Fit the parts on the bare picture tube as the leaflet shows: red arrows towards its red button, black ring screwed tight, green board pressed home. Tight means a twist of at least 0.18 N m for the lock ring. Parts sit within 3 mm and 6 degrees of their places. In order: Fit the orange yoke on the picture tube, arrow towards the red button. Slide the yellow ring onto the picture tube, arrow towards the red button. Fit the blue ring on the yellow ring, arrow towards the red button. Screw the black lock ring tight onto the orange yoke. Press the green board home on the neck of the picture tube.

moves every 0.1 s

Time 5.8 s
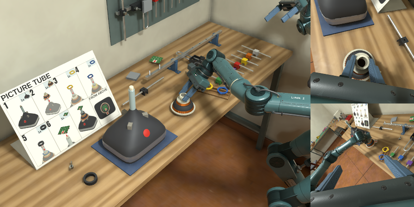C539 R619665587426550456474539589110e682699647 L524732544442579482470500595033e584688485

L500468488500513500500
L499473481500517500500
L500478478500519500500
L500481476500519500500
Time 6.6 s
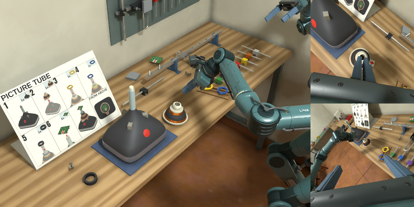C539 R619665587425550456474539589110e682699647 L524713528440579513521500598000e580682451

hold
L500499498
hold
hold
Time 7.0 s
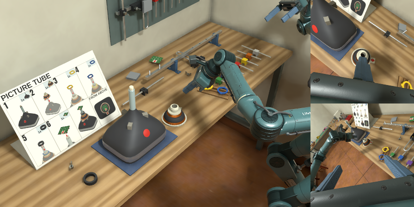C539 R619665587426550456474539589110e682699647 L525711525441579517527500596000e581681447

L498504503500493500540
L496509506500487500540
L495512508500483500540
L494512508500482500540
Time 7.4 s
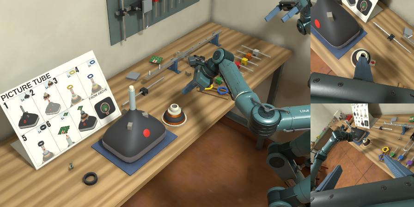C539 R619665587425550456475539589110e682699647 L523714527439579507511500599000e580682453

L495512508500482500540
L495512508500482501540
L495511507500482501540
L495511507500483500540
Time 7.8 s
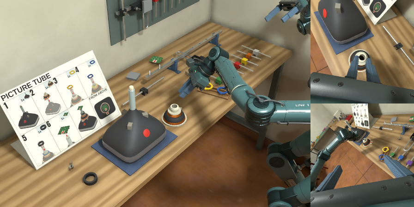C539 R619665587425551456475539589110e682699647 L521719530439579491484500599024e580683466

L497508506500487500538
L498506504500491500500
L499503502500495500500
L499502501500498500500
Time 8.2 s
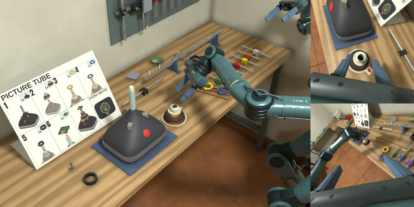C539 R619665587425550456475539589110e682699647 L520722532441579481470500595060e581684474

L499501501500499500500
hold
L500500500
hold
L499502499
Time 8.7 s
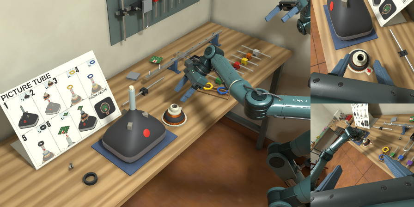C539 R619665587425550456474539589110e682699647 L520722532441579481469500595062e581684474

L495514498
L491526496
L491529496
L492523497
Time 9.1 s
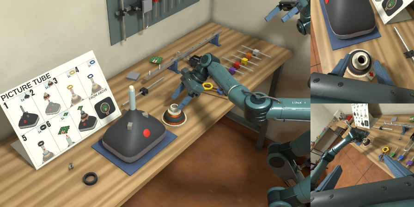C539 R619665587426550456474539589110e682699647 L516732531441579481469500595062e581688474

L493519498
L493516498500501500500
L496510499
hold
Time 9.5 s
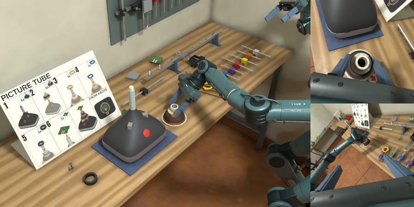C539 R619665587425550456474539589110e682699647 L514737530441579481470500595062e582691475

L500500500
L500500500500500500460
L500500500500500500460
L500500500500500500460
L500500500500500500460
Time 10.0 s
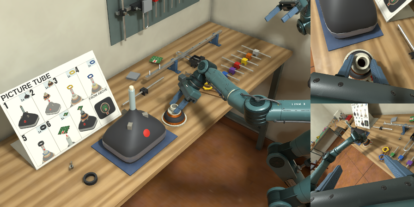C539 R619665587425550456474539589110e682699647 L514737530441579481470500595039e582691475

L500500500500500500460
L500500500500500500465
hold
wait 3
L500485499
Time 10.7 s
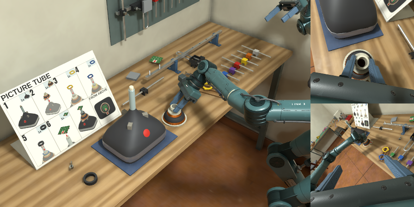C539 R619665587425550456474539589110e682699647 L514737530441579481470500595033e582691475

L501471498500501500500
L502463494500506501500
L504467489500513500500
L504470483500517500500
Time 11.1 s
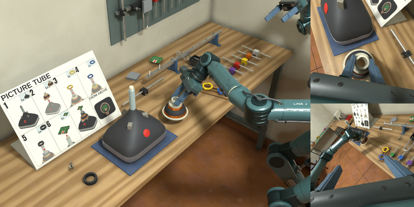C539 R619665587426550456474539589110e682699647 L515725528440579487479500598033e580685467

L505475479500518500500
L506477478500519500500
L507478478500519500500
L507477478500519501500
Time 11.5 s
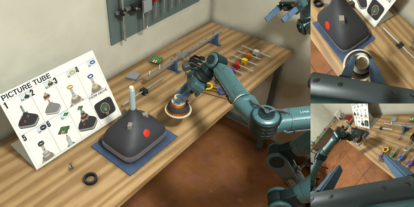C539 R619665587426550456474539589110e682699647 L518715519438579505507500600033e581682449

L508477478499519501500
L509476479499519500500
L510476480500519499500
L510476480500519500500
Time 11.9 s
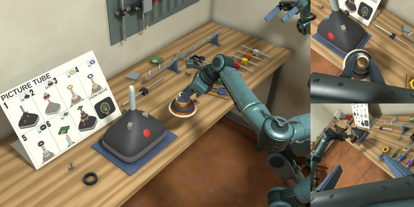C539 R619665587426550456474539589110e682699647 L522705510442579521535500594033e585679433

L511476481500519500500
L512475482500519500500
L513475482500519500500
L513475482499518500500
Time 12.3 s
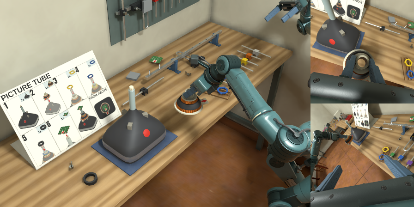C539 R619665587426550456474539589110e682699647 L527694502450578537560499580033e590677422

L513475482499518500500
L514475482500519500500
L514475481500520500500
L514475482500519501500
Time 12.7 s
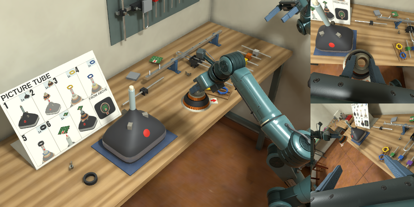C539 R619665587426550456474539589110e682699647 L533684494463579549579499561033e594675416

L514474482500519501500
L515475482500519500500
L514475481499519500500
L514475481499519500500
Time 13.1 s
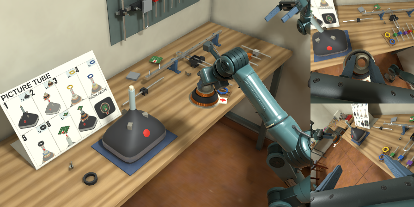C539 R619665587426550456474539589110e682699647 L539673486478578558593500536033e596673413

L514476482500518500500
L512481486500514500500
L508486490500510500500
L504492494500506500500
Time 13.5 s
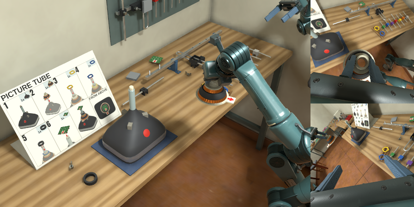C539 R619665587425550456474539589110e682699647 L544665480490578561599500515033e596670414

L502496497500503500500
L501498499
hold
L500499500
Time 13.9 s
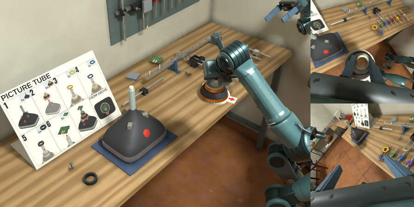C539 R619665587425550456474539589110e682699647 L544664480492578562599500513033e596669414

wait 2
B502502499
B506507496
B510512493
B514517490
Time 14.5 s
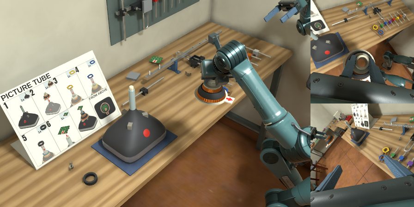C539 R617665586425550457475539589110e681699645 L541664479493578562599500512033e592669413

B518521488
B522525486
B525529483
B527532482
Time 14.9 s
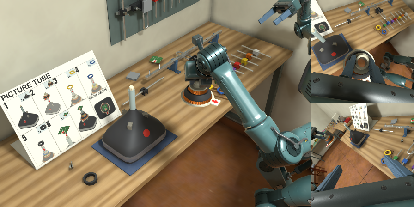C539 R609665581423550460479539590110e675699637 L529664477495578562600500508033e577669409

B529534480
B530535479
B532537478
B533538478
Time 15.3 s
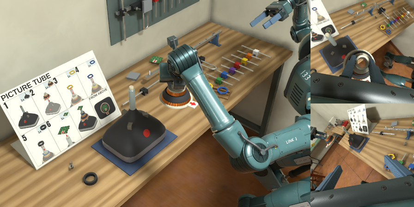C539 R597665573421550465485539591110e667699626 L511664475499578562600500501033e555669404

B532537479
B531536479
B531536479
B529534480
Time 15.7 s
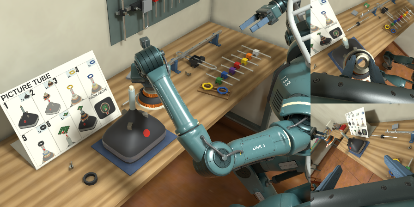C539 R584665567419550470490539592110e657699615 L492664474503578562600500495033e531669400

B526530482
B523527484
B520523487
B517520489
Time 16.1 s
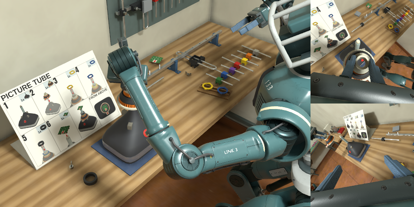C539 R574665562418550474495539592110e649699607 L478664474506578562600500490033e513669399

B513515491
B508510494
B504505497
hold
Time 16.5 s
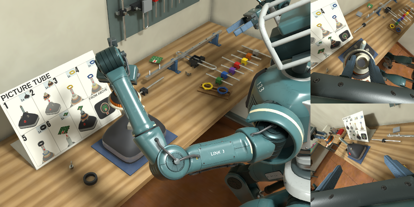C539 R570665560417551476497539592110e646699603 L472664474507578562599500488033e506669398

hold
hold
hold
L500499502
